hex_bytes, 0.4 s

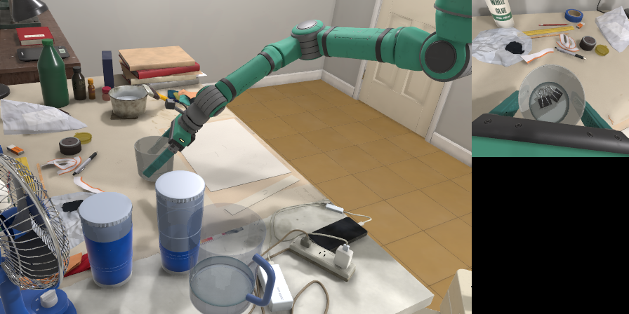R -206 712 1103, -64 77 -3, -6 0 100, 108. Camera 775, 4 52 85, 100 -8 0

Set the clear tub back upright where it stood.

77983A8E9800800800394
